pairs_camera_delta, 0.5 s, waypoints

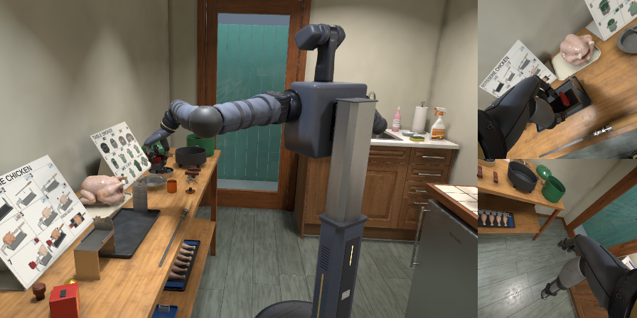R 351 -155 1907, -4 96 27, -70 -22 68, 96, tips 15 -12 123, 21 106 124, 4 106 125, -13 107 122, -28 104 102. L -310 11 1303, 7 97 24, 100 -6 -5, 17, tips 16 -25 124, 15 -69 125, 7 -45 63, -10 -43 56, -22 -42 51. Base. Camera 613, 4 -96 -27

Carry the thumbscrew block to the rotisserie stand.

R: position x=-1 y=-1 z=-2 rotation rx=+0.1 ry=+0.0 rz=+0.0 thumb thumb_x=+0 thumb_y=+0 thumb_z=+0 | L: position x=+1 y=-1 z=-4 rotation rx=+0.1 ry=-0.1 rz=+0.0 grip=-15 thumb thumb_x=+4 thumb_y=-39 thumb_z=-17 index index_x=+7 index_y=+37 index_z=-17 middle middle_x=+0 middle_y=+0 middle_z=+0 ring ring_x=+0 ring_y=+0 ring_z=+0 little little_x=+1 little_y=+1 little_z=+1 | base forward=+0 left=+0 turn_left=+14.7
